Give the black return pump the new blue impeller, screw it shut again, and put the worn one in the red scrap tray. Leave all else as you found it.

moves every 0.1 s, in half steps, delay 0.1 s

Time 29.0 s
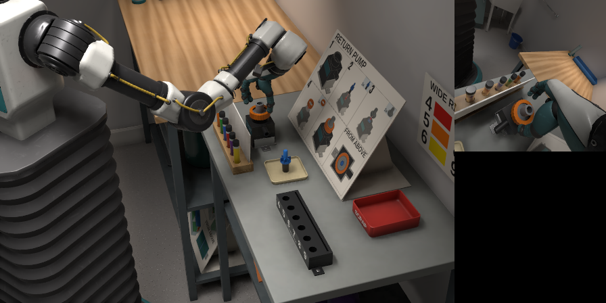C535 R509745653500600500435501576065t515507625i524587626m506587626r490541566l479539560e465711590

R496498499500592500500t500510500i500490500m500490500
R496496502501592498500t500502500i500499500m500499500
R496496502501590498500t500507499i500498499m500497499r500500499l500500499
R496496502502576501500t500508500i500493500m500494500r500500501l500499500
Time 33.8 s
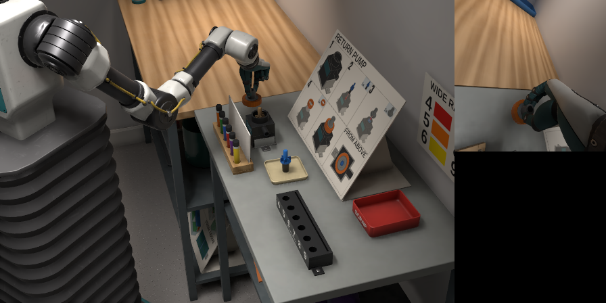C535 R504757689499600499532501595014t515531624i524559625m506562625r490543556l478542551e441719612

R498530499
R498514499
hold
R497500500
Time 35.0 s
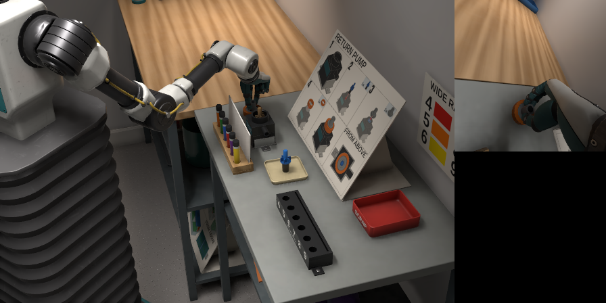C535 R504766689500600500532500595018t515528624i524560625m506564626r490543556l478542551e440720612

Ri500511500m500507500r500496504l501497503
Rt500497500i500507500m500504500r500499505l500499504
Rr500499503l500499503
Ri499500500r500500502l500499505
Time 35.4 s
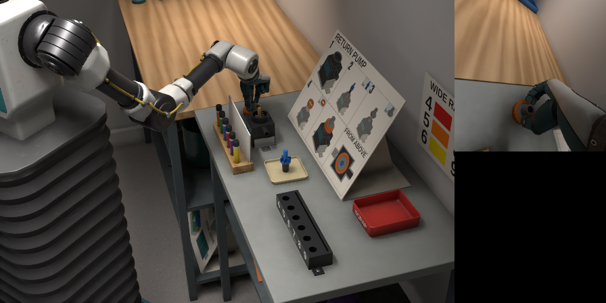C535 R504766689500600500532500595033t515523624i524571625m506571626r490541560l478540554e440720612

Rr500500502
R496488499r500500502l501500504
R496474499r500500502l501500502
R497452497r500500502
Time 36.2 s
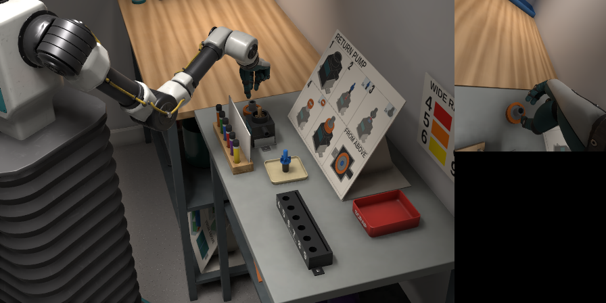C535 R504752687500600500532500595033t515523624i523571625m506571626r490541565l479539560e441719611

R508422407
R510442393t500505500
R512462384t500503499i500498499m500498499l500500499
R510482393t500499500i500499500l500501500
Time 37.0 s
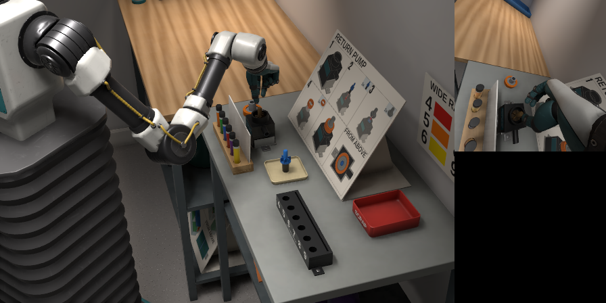C535 R509740653500600500532500595022t515528624i523565625m506565625r490541566l479540560e453723578

R497542500
R497526500
R498514499
R498506499
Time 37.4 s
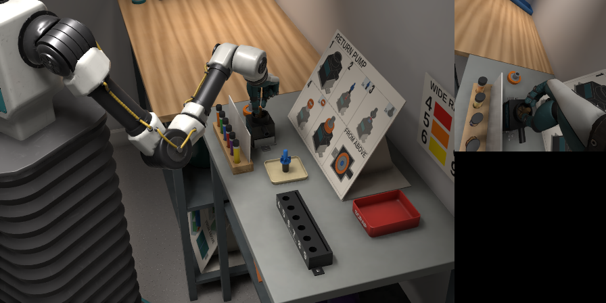C535 R508747653500600500532500595022t515528624i523565625m506565625r490541566l478539560e451725575

hold
R497498500
Rt500504500i500495500m500496500
hold
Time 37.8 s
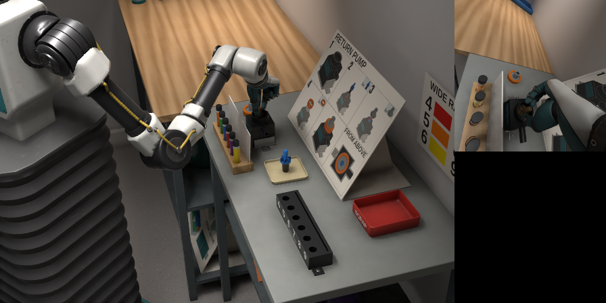C535 R509748652500600500532500595021t515529624i523565625m506565625r490541566l478539560e450725575

Rt500504500i500494500m500496500
Rt500503500i500494500m500496500
Rt500503500i500494499m500496500
Rt500503500i500494499m500496500
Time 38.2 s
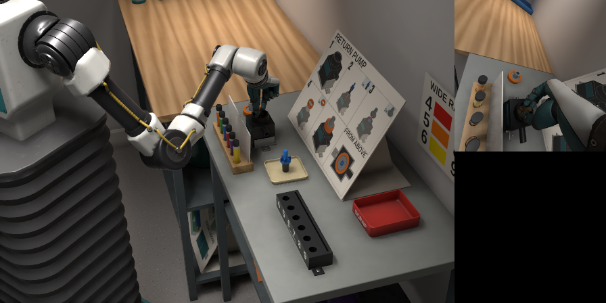C535 R509748652500600500532500595010t515534624i524557626m506559625r490541566l478539560e450725575

Rt500504500i500495500m500496500
Rt500499500m500501500
Rt500503499i500500499m500499499
Rt501507497i499500498m500497498r500500497l501501498
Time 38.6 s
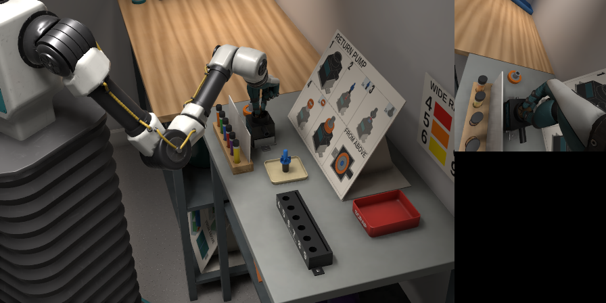C535 R509748652500600500532500595006t515534624i524552626m506558625r490541566l478539560e450725575

Rt500505499i499501499m500498499
Ri500499499m500497499r500500497l501500497
Rr500500497l500500498
Ri500498500l500500498
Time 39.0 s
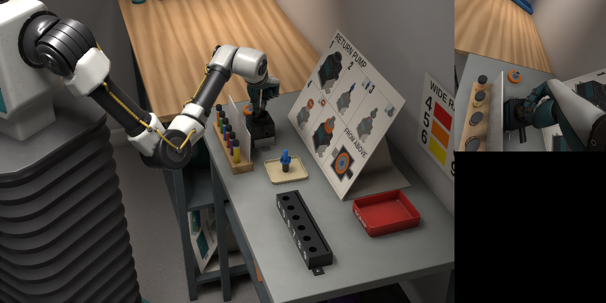C535 R509748652500600500532500595004t515536624i524553624m507558625r490541563l479539557e450725575

Rr500501498l500501498
Rt500504499
R497488500t500505499m499496499r500501498l500501498
R497474500
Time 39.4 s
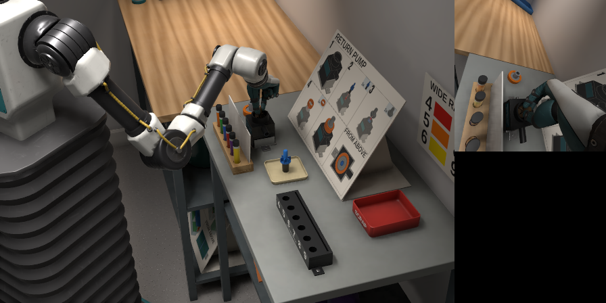C535 R509748652500600500532500595004t515536624i524553625m507557625r490541560l479540555e450725575

R499454502i499498500
R499438502t500506498i499497499
R498428499500502500500m500496498
R500428494500506500500m500495498
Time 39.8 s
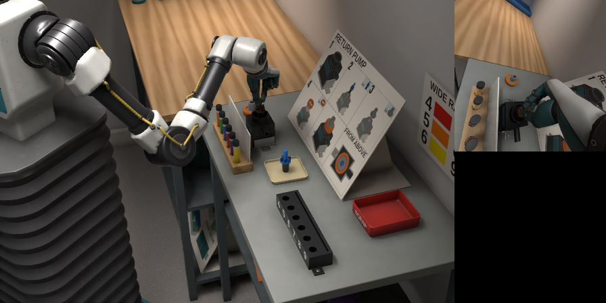C535 R509739653500600500532500595003t515536624i523552625m506557625r490542559l479541553e453724576

R512434479500518500500t499506498
R532442453500534500500
R551454428500550500500
R561464410500562500500r499501499l500500499
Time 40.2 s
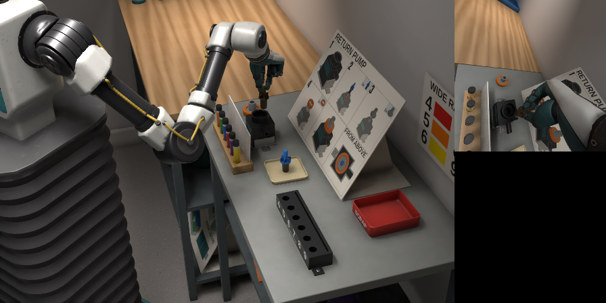C535 R513728647500600500547500588003t515536624i523552625m506557625r490542559l479541553e458720573

R566476404500570500500
R569482401500574500500t499507498
R569486404500572500500
R569490404498568499500
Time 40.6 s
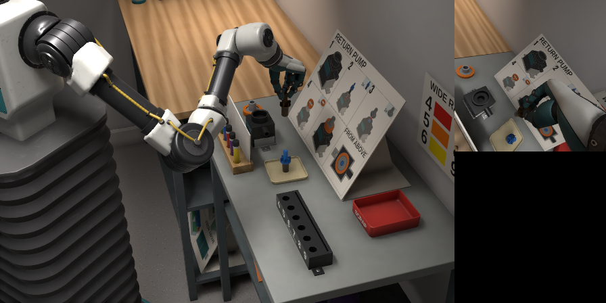C535 R527724627500600500582500557003t515536624i523552625m506557625r490542558l478541553e465711555

R570496402498562499500
R571500401498556499500
R571502401500550500500
R571504401500544500500
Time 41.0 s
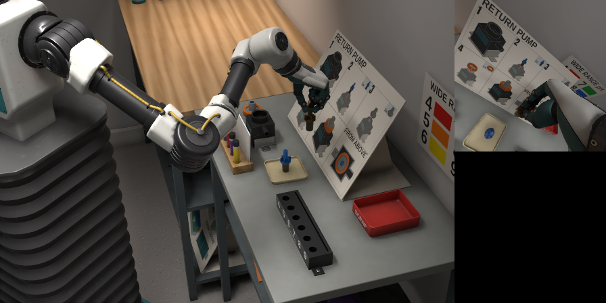C535 R541724608500600500598500519003t515536624i523552625m506557625r490543558l478541553e470699542

R570508402500536500500
R570510402498530499500
R567514402498524499500
R567520402498518499500
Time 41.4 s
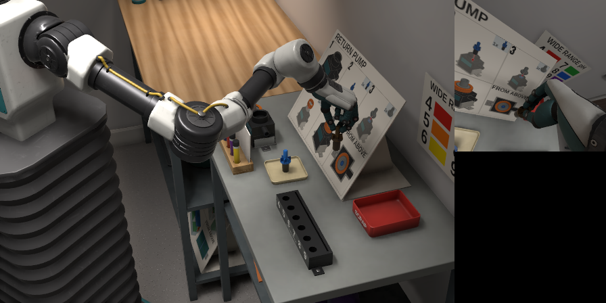C535 R556726588500600500600500495003t515536624i523552625m506557625r490543558l478541553e473685533

R569526404500514500500
R567534405501512498500
R561544413i500499500m500495498r500500499
R553558422498504499500
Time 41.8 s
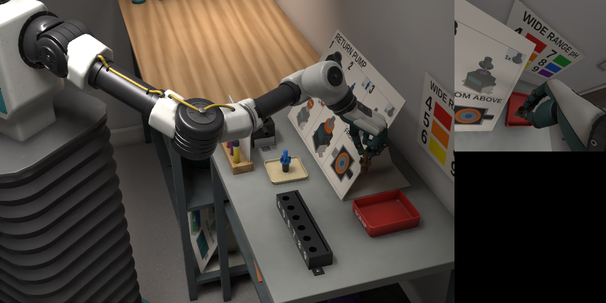C535 R570732569500600501599501486003t515536624i523552625m506557625r490543558l478541552e473684533

R537560447498502499500
R518554473
R504536493
R497518500
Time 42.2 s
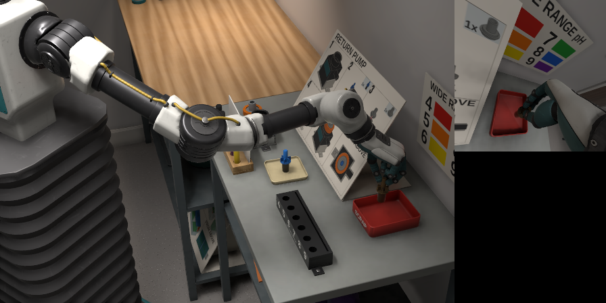C535 R578744559500600500599500484003t515536624i523552625m506557626r490542557l478541552e474692541

R496506502
hold
hold
hold
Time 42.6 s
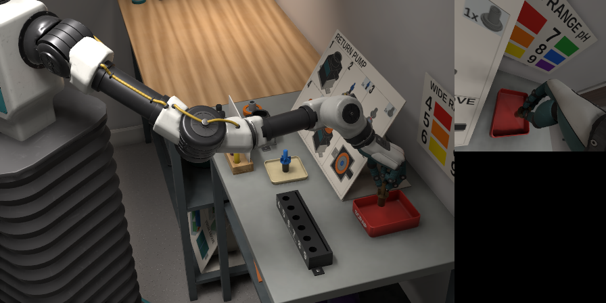C535 R578746559500600500599500484003t515536624i523552625m506557626r490542557l478541552e474694543

hold
Rm500494497
R493496502
hold
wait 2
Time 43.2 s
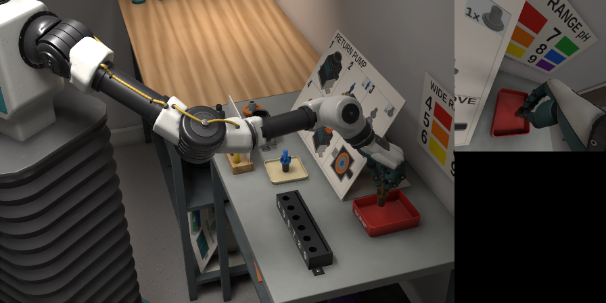C535 R577746560500600500599500484003t515536624i523552625m507557625r490542557l478541552e473694543

R497510500
R497528500
R497546500
R497550500
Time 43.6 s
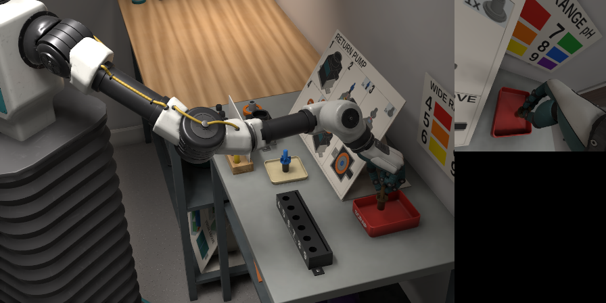C535 R577750559500600500599500484003t515536624i523552625m507557625r490542557l478541552e473696545

R496540502
R496522502
hold
R494498500
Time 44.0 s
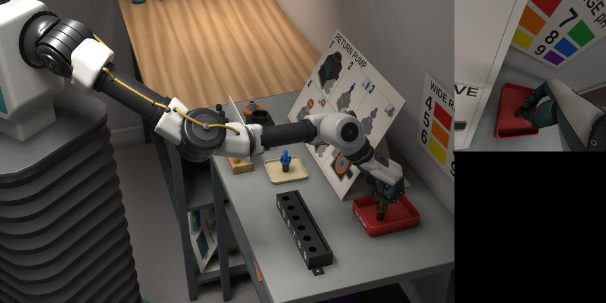C535 R578757560500600500599500484003t515536624i523552625m507557625r490542557l478541552e473699550

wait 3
Rt500504499m500497499
Rt500501500i500501500m500499500
Rt500498500i500502500m500502500
Rt500496500i500505500m500504500
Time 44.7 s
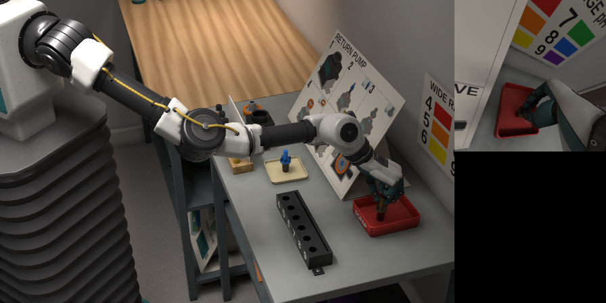C535 R578757560500600500599500484004t515535625i523552625m507557625r490542557l478541552e473699550

Rt500492500i501513501m500509500r500500502l500500502
Ri500511500r500500503
Rt500497500i500507500m500504500r500500504l501498503
Rr500498506l501498503
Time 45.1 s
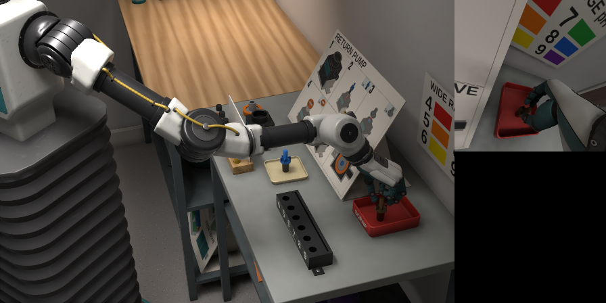C535 R578758560500600500599500484021t515528625i524563625m507565625r490542559l478541554e473699550

Rl501499503
hold
R497488500r500500502l500500502
R496474502
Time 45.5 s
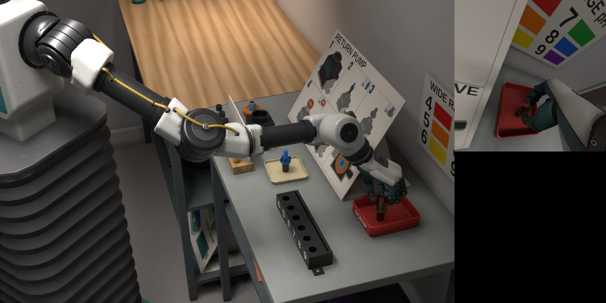C535 R578758560500600500599500484022t515528625i524565625m507566625r490540565l479539557e473699550

R493456502l500500502
R492442504
R481434513
R462436533
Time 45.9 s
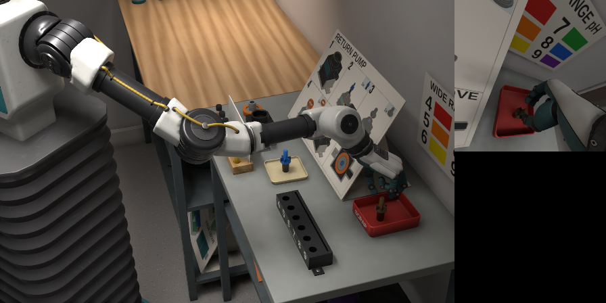C535 R577751560500600500599500484022t515528625i524565625m507566625r490540566l478539560e473697545

R441446554500498500500
R425456570500496500500
R417468579500494500500
R413478584500490503500
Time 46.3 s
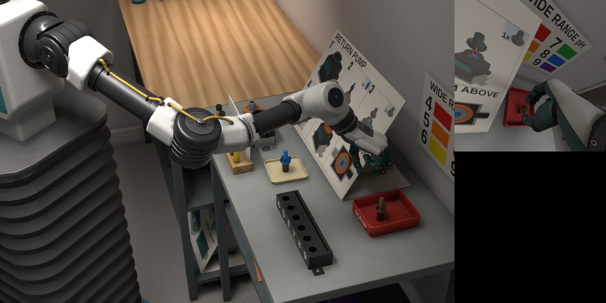C535 R568741569501600500599499485022t515528625i524565625m507566625r490540566l478539560e471688532

R412486585500486503500
R413492584500482503500
R415496585502478501500
R415500585502472501500
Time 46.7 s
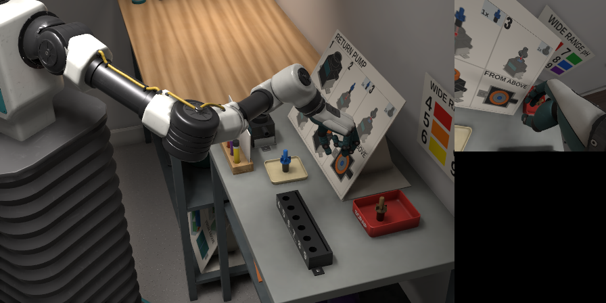C535 R551738585501600499600499494022t515528625i524565625m507566625r490540566l478539560e471680526

R415506585502468501500
R416512583500464500500
R421520580500464500500
R429530571500468500500
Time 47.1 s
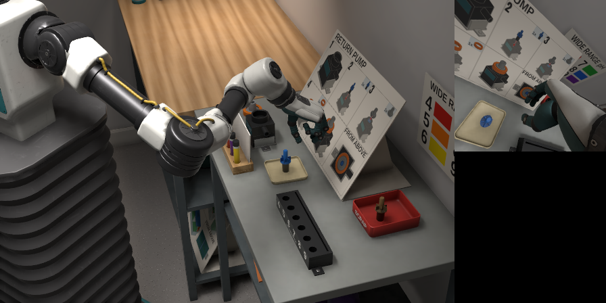C535 R534739601500600500599500515022t515528625i524565625m507566625r490540566l478539560e466693529

R448534555500476500500
R467534535500484500500
R484526515
R496516505502496501500
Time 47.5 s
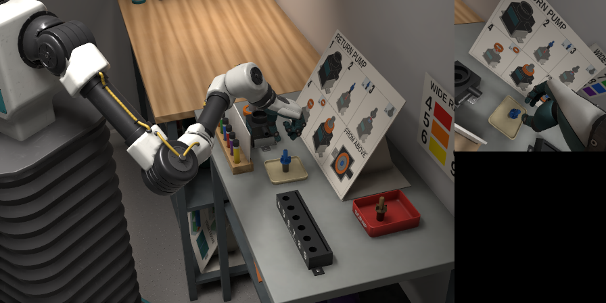C535 R523746612501600500595500532022t515528625i524565625m507566625r490540566l478539560e456712538

R499506502
R500500500500500500500
hold
hold
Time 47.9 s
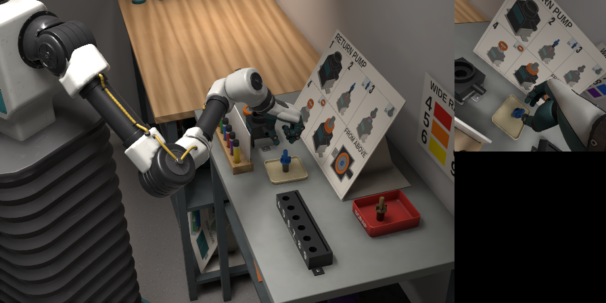C535 R523748613500600500594500534022t515528625i524565625m507566625r490540566l478539560e455713538

hold
hold
R499498502
R500500503
hold
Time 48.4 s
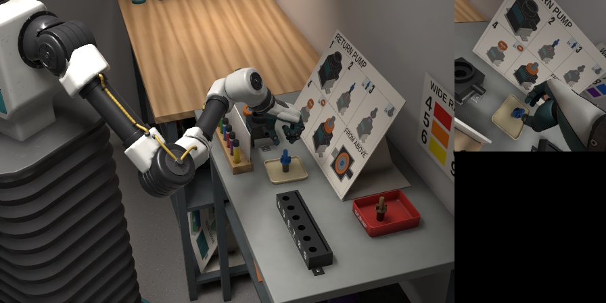C535 R523749613500600500594500533022t515528625i524565625m507566625r490540566l478539560e455713538

hold
hold
R501506498
R504516498
R504530498
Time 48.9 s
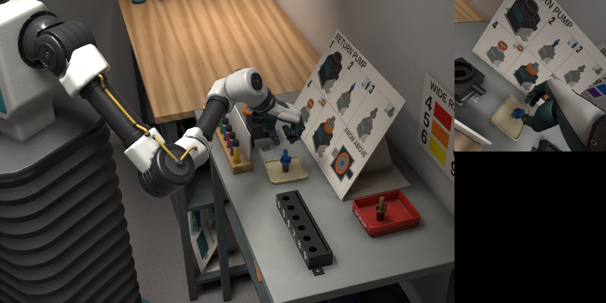C535 R523749613500600500594500533022t515528625i524565625m507566625r490540566l478539560e454714539

R502536501
R499532502
R499522502
R497510500
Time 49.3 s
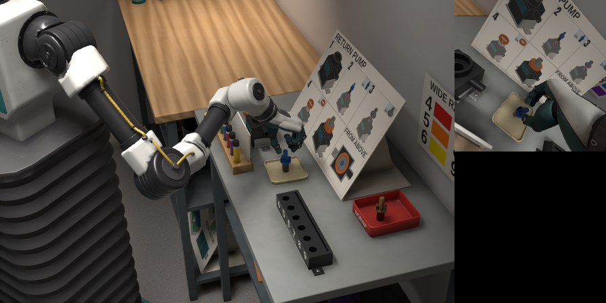C535 R524756613500600500594500533022t515528625i524565625m507566625r490540566l478539560e451717541

hold
hold
Rt500506500i500496500m499495500
hold
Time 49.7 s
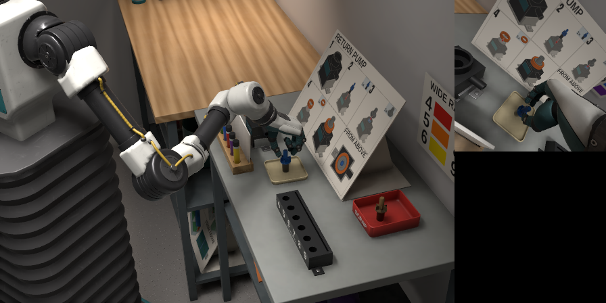C535 R524758612500600500594500533022t515528625i524565625m507565625r490540566l478539560e450718541

Rt500505500i500495500m500495500
Rt500505500i500495500m500495500
Rt500505500i500495500m500495500
Rt500505500i500495500m500494500
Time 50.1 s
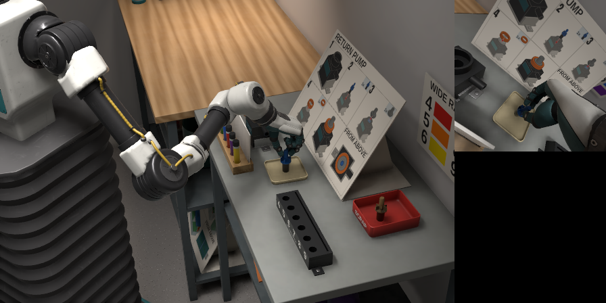C535 R524757612500600500594500533008t515536625i524559625m506558626r490540566l478539560e450718541

Rt500500499i500495500m500499500
R499498502t500503499i500499500m500498499
Rt500509498i499498499m500497498r500500498l501500499
Rt501510497r500500497l501500497
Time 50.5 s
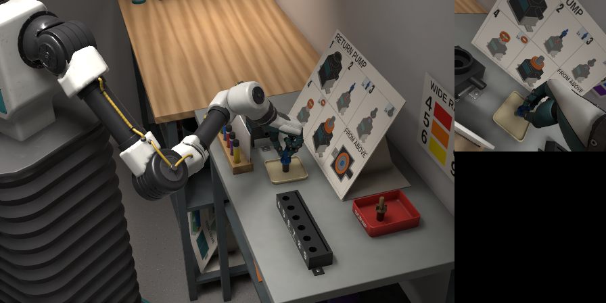C535 R524757612500600500594500533005t515536625i524556626m506556626r490540566l478539560e451718541

Rt501507498r500500497
Rr500500497l500500497
Rr500500497l500501498
hold
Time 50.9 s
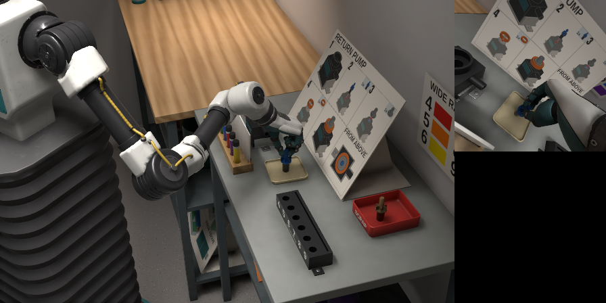C535 R524757612500600500594500533004t516538625i524556626m506557626r490540562l479539556e450718541

hold
R499484502r500501498l500501499
R499466502
R498442506500498500500
R494426513500496500500
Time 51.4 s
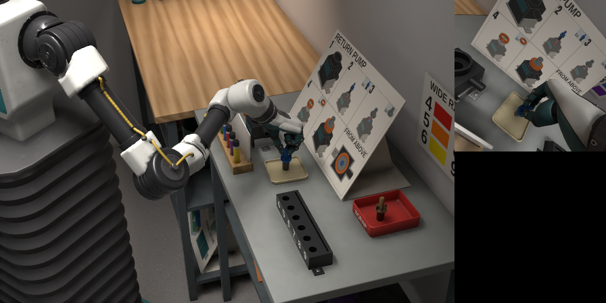C535 R524755612500600500594500533004t516538625i524557626m506557626r490541560l478541554e452717540

R486412535500492500500
R478412557500490500500
R468422581500488500500
R462438597500486500500
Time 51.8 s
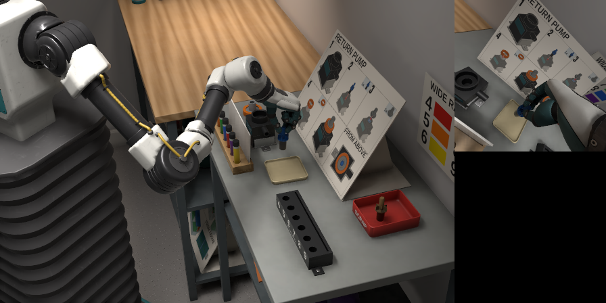C535 R522740618500600500593500537004t516538625i524557626m506557626r490541560l478541554e457714543

R459456607499484502500t500506498i499496498m500496498
R459468610499484502500t500507498l501500499
R459484604500486500500r500501499
R462498594500488500500t500508498r500501498l500500499
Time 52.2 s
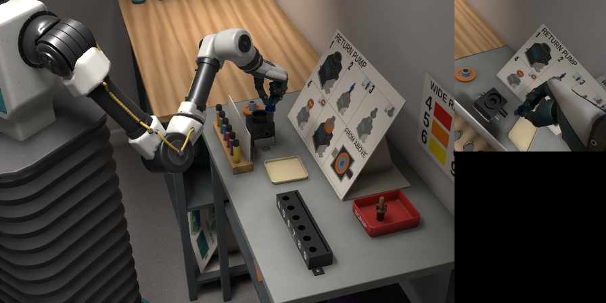C535 R515731638500600500589500546004t516537625i524556625m507556625r490541559l478541554e451725574

R471516568t500506498i500498499r500501499
R482530540
R491536516501498498500r500500501l501500501
R495534503
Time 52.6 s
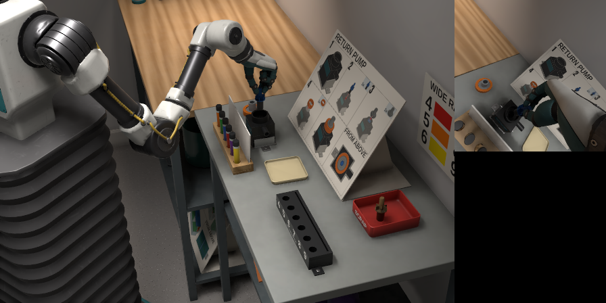C535 R509733652499600500586501551004t515537624i524556625m507556625r490542558l478541553e441728592

R498524499
R497512500
R497502500
Ri499497500
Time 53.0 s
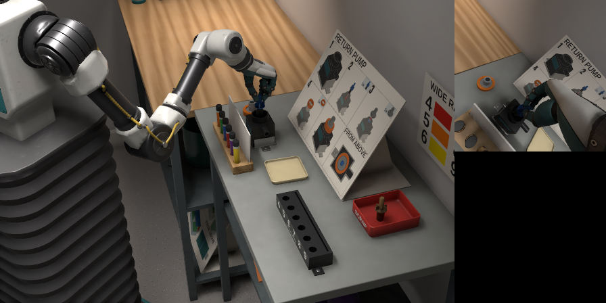C535 R509739653500600500586500552004t516537624i524556625m507556625r490542559l479541554e439729591

hold
Ri499497499
Rt500507498l500500499
Rr500500499
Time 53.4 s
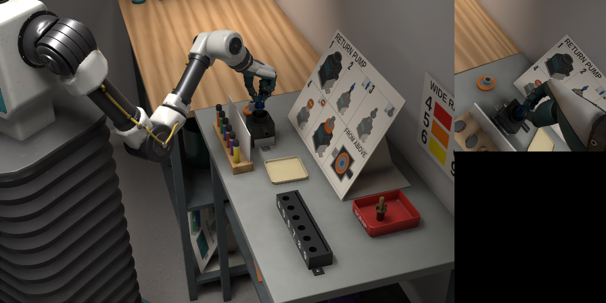C535 R509739653500600500586500552004t515537624i524556626m507556625r490542559l479541554e439729590

hold
R496496499
hold
hold
hold
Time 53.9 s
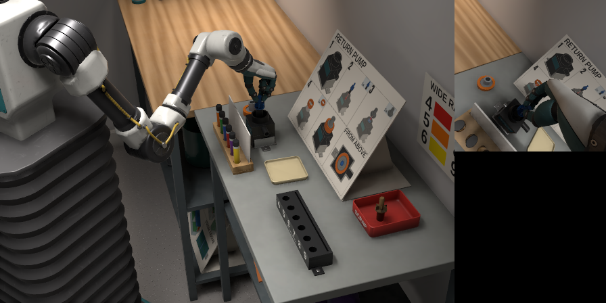C535 R509739652500600500586500552004t515537624i524556625m507556625r490542558l479541553e439729590

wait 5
R496496499500500497500
R497498497
R496502499500500497500
R497504500
R497506500
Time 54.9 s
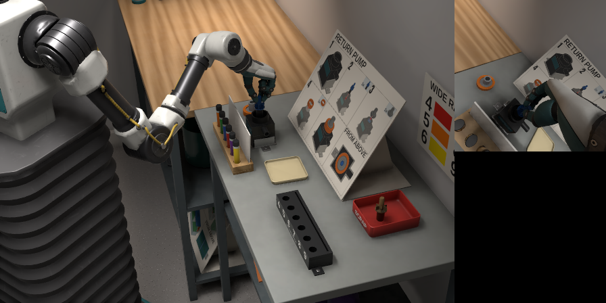C535 R509739652501600500586499552004t515537624i524556625m507556625r490542558l479541553e438730590

R498506499
R498504499
R497504500
R497502500
